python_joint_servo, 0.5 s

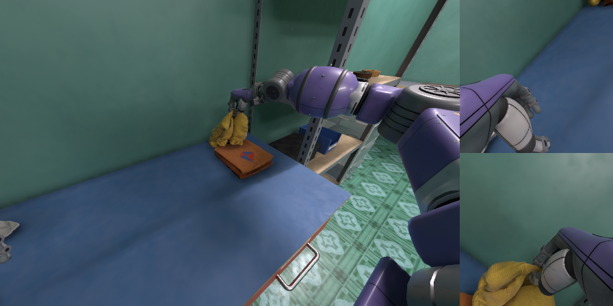R joints 139 71 -102 88 74 -31 21, 672 -401 971, 43 0 -90, 90 10 43, 0, tips 18 46 121, 21 60 126, 5 55 124, -12 51 122. L joints 100 74 -59 127 70 -68 33, 488 234 894, 1 0 -100, -94 34 -1, 40, tips 15 -20 124, 21 -74 126, 4 -74 126, -13 -74 122. Torso joints 302. Base. Head -34 35. Camera 191 -50 1200, 67 -46 -58, -56 -83 0
right.servo_j([2.423, 1.244, -1.788, 1.535, 1.283, -0.549, 0.367])
right.gripper.move(0.000)
right.move_thumb(0.018, 0.046, 0.121)
right.move_index(0.021, 0.060, 0.126)
right.move_middle(0.005, 0.055, 0.124)
right.move_ring(-0.012, 0.051, 0.122)
left.servo_j([1.749, 1.295, -1.025, 2.216, 1.219, -1.192, 0.576])
left.gripper.move(0.040)
left.move_thumb(0.015, -0.020, 0.124)
left.move_index(0.021, -0.074, 0.126)
left.move_middle(0.004, -0.074, 0.126)
left.move_ring(-0.013, -0.074, 0.122)
torso.move(0.302)
base.move(0.000, 0.000, 0.000)
head.move(-0.599, 0.619)

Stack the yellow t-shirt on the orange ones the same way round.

right.servo_j([2.348, 1.391, -1.783, 1.724, 1.061, -0.462, 0.544])
right.move_thumb(0.020, 0.077, 0.102)
right.move_index(0.019, 0.032, 0.113)
right.move_middle(0.005, 0.045, 0.120)
left.move_index(0.021, -0.074, 0.125)
